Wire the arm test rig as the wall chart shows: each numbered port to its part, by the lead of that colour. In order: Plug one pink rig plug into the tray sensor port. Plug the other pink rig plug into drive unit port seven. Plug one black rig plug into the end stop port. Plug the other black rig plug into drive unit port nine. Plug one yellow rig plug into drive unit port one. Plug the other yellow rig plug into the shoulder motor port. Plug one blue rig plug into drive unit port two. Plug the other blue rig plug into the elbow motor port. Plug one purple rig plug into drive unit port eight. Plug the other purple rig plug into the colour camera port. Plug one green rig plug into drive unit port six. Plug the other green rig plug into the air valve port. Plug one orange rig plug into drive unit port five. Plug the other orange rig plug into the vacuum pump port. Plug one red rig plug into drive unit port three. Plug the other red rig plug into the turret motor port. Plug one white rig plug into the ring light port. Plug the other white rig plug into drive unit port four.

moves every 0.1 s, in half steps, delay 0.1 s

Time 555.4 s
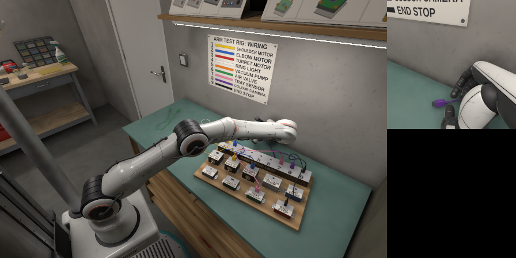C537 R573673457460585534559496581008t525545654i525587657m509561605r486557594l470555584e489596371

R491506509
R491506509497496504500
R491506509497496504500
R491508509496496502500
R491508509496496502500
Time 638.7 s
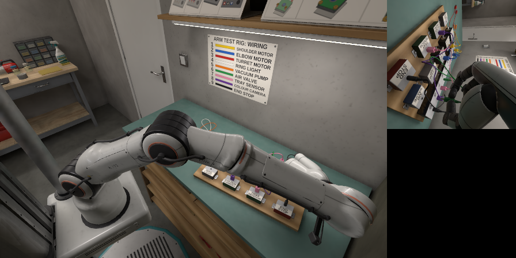C537 R589645365559561552435498576000t526556654i530581656m509564589r486561579l469560572e482562330

R515550517508504489500
R503542505
R497528504t505520488
R496514502
hold
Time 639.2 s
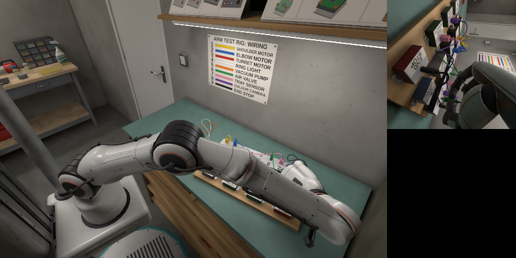C537 R593655368564555554437498577000t526556654i530581656m509564589r486561579l469560572e486569330

hold
hold
hold
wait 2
R496498502501500497500
R497498504
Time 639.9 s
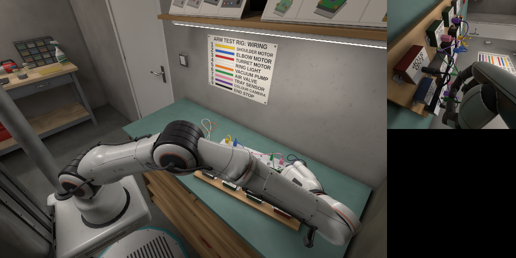C537 R593656369564555554437498577000t527556654i530581656m509564589r486561579l469560572e486569330

R497498504502500499500
R497498504504500498500
hold
R496498502501500497500
R497498504501500497500
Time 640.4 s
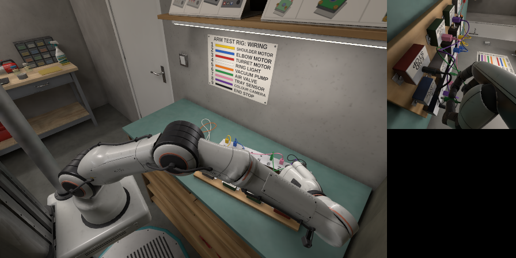C537 R593656369565552555437498577000t527556654i530581656m509564589r486561579l469560572e486569330

R499500503
R498504501502500499500
R497506499
R497508499
R498508501
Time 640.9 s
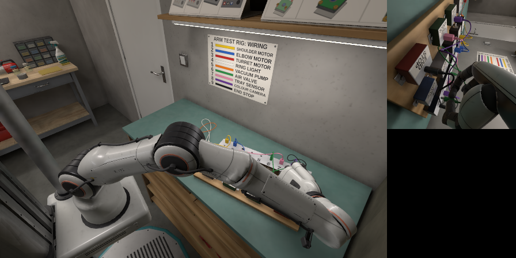C537 R594657370566551555437498577000t527556654i530581656m509564589r486561579l469560572e486570330

R496508502
R496508502
R496508500t505520489
R497508499
R497508499
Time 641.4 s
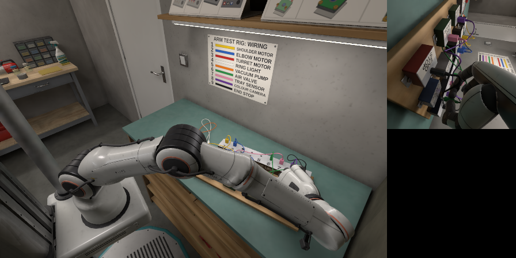C537 R593660370566551556437497577000t527556654i530581656m509564589r486561579l469560572e487572330

R496506502
R495502503
R491498505
R489496506
R488496508
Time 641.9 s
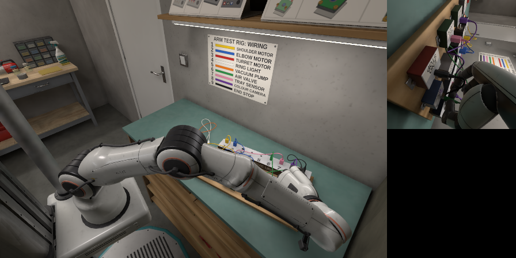C537 R593661370566551556437498577000t528556654i530582656m509564589r486561579l469560572e487572330

R488498508
R490496507t500519489i500480488
R489498506
hold
R499496498
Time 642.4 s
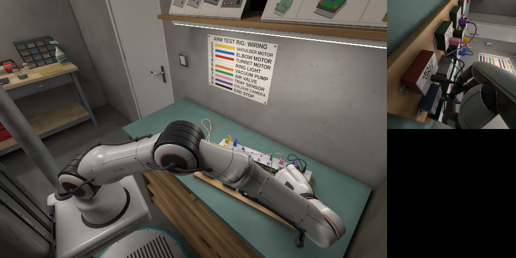C537 R590661372566551555437498577000t526556654i527581656m509564589r486561579l469560572e486569331

R504496495
R506498495
R506498495
R506496495
R504496495
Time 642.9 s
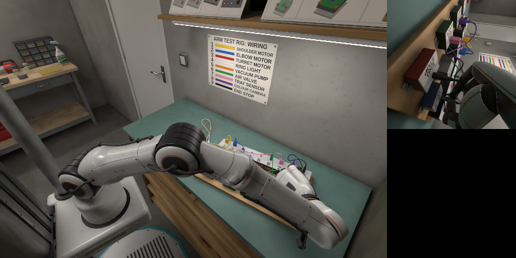C537 R592661371566551556437498577000t526556654i526581656m509564589r486561579l469560572e487571330

hold
hold
hold
R498496501499498498500t501516492i503484492
R499496498499494498500t501513493i503486493
R499498498500490500500t501511494i502488494
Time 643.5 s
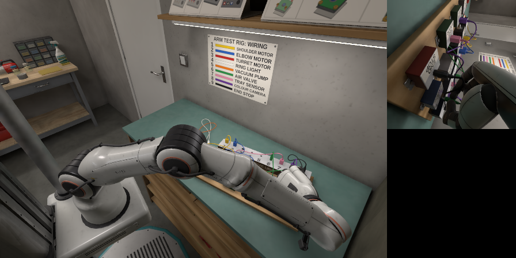C537 R593661370566551556436498577000t525556654i526581656m509564589r486561579l469560572e487572330

R499500498500488500500t501510495i502489495
R500500500500490500500t501509495i501490495
R498502501t501509496
R496504502i501491496
R496504502t501508496
